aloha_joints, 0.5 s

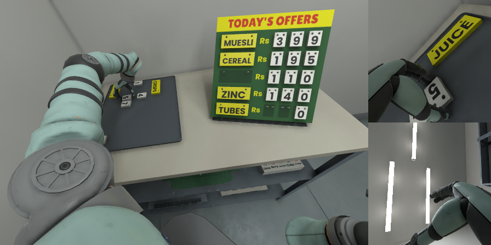R joints 10 11 -36 132 -134 -68 -128, 289 -112 315, 15 44 88, 5 -90 44, 81, tips 13 -10 103, 18 89 104, 3 90 105. L joints 81 82 -113 47 -113 97 -89, 394 716 20, -1 0 -100, 75 -66 0, 56, tips 12 -5 105, 18 -74 105, 3 -74 105. Torso joints 212. Base. Head 39 42. Camera 141 55 481, 46 47 -76, 62 -78 -10
[1.421, 1.425, -1.976, 0.819, -1.978, 1.691, -1.549, 0.69, 0.012, -0.005, 0.105, 0.018, -0.074, 0.105, 0.003, -0.074, 0.105, 0.179, 0.196, -0.624, 2.300, -2.338, -1.185, -2.235, 1.00, 0.013, -0.010, 0.103, 0.018, 0.089, 0.104, 0.003, 0.090, 0.105, 0.212, 0.000, 0.000, 0.000, 0.680, 0.733]

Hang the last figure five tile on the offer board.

[1.412, 1.422, -1.973, 0.820, -1.974, 1.683, -1.539, 0.61, 0.012, -0.009, 0.105, 0.018, -0.069, 0.105, 0.003, -0.069, 0.105, 0.179, 0.196, -0.624, 2.299, -2.338, -1.186, -2.235, 1.00, 0.013, -0.010, 0.103, 0.018, 0.089, 0.104, 0.003, 0.090, 0.105, 0.212, 0.000, 0.000, 0.000, 0.679, 0.733]
